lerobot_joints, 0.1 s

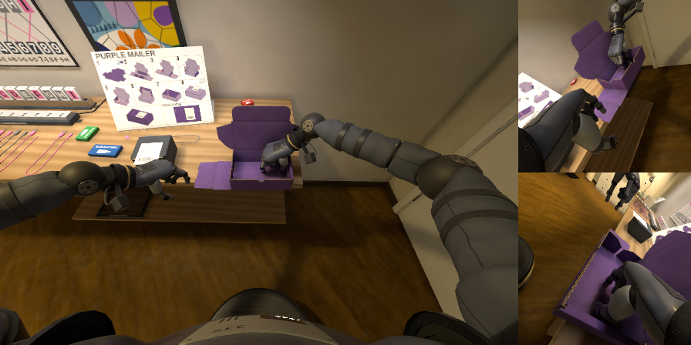R joints 69 29 -83 77 102 -57 -52, 551 -48 818, 1 0 -100, 0 100 0, 19, tips 15 24 124, 15 71 125, 7 44 75, -10 40 66, -22 39 60. L joints 56 82 -77 124 80 -26 1, 440 238 879, 10 -22 -97, -74 63 -22, 31, tips 15 -13 124, 15 -76 125, 6 -43 74, -10 -40 66, -21 -39 59. Torso joints 658. Base. Head 0 52. Camera 120 0 1362, 62 0 -79, 0 -100 0
{"right_j1.pos": 69.3, "right_j2.pos": 29.2, "right_j3.pos": -83.1, "right_j4.pos": 77.4, "right_j5.pos": 101.8, "right_j6.pos": -56.8, "right_j7.pos": -52.2, "right_grip.pos": 19, "right_thumb_x.pos": 15.1, "right_thumb_y.pos": 24.0, "right_thumb_z.pos": 124.3, "right_index_x.pos": 14.8, "right_index_y.pos": 71.4, "right_index_z.pos": 125.3, "right_middle_x.pos": 6.6, "right_middle_y.pos": 43.7, "right_middle_z.pos": 74.6, "right_ring_x.pos": -9.9, "right_ring_y.pos": 40.4, "right_ring_z.pos": 65.8, "right_little_x.pos": -21.7, "right_little_y.pos": 38.8, "right_little_z.pos": 59.6, "left_j1.pos": 56.0, "left_j2.pos": 82.1, "left_j3.pos": -76.8, "left_j4.pos": 124.0, "left_j5.pos": 80.0, "left_j6.pos": -26.2, "left_j7.pos": 0.5, "left_grip.pos": 33, "left_thumb_x.pos": 15.2, "left_thumb_y.pos": -13.3, "left_thumb_z.pos": 124.1, "left_index_x.pos": 15.0, "left_index_y.pos": -76.2, "left_index_z.pos": 125.4, "left_middle_x.pos": 6.4, "left_middle_y.pos": -43.4, "left_middle_z.pos": 74.4, "left_ring_x.pos": -9.6, "left_ring_y.pos": -39.8, "left_ring_z.pos": 65.6, "left_little_x.pos": -21.4, "left_little_y.pos": -39.0, "left_little_z.pos": 59.5, "t1.pos": 657.6, "forward.pos": 0.0, "left.pos": 0.0, "turn_left.pos": 0.0, "pan.pos": 0.1, "tilt.pos": 52.0}

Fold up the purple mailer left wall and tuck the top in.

{"right_j1.pos": 67.9, "right_j2.pos": 28.3, "right_j3.pos": -83.7, "right_j4.pos": 75.6, "right_j5.pos": 101.7, "right_j6.pos": -56.3, "right_j7.pos": -53.6, "right_grip.pos": 32, "right_thumb_x.pos": 15.1, "right_thumb_y.pos": 18.5, "right_thumb_z.pos": 125.3, "right_index_x.pos": 13.1, "right_index_y.pos": 85.4, "right_index_z.pos": 126.0, "right_middle_x.pos": 6.5, "right_middle_y.pos": 43.7, "right_middle_z.pos": 74.2, "right_ring_x.pos": -9.9, "right_ring_y.pos": 40.4, "right_ring_z.pos": 65.7, "right_little_x.pos": -21.5, "right_little_y.pos": 38.7, "right_little_z.pos": 59.5, "left_j1.pos": 50.6, "left_j2.pos": 82.7, "left_j3.pos": -77.2, "left_j4.pos": 126.1, "left_j5.pos": 57.9, "left_j6.pos": -18.6, "left_j7.pos": 19.3, "left_grip.pos": 24, "left_thumb_x.pos": 15.2, "left_thumb_y.pos": -18.3, "left_thumb_z.pos": 124.7, "left_index_x.pos": 14.9, "left_index_y.pos": -72.5, "left_index_z.pos": 125.3, "left_middle_x.pos": 6.1, "left_middle_y.pos": -43.5, "left_middle_z.pos": 73.8, "left_ring_x.pos": -9.6, "left_ring_y.pos": -39.8, "left_ring_z.pos": 65.6, "left_little_x.pos": -20.7, "left_little_y.pos": -38.2, "left_little_z.pos": 58.7, "t1.pos": 656.5, "forward.pos": 0.0, "left.pos": 0.0, "turn_left.pos": 0.0, "pan.pos": -0.1, "tilt.pos": 52.0}
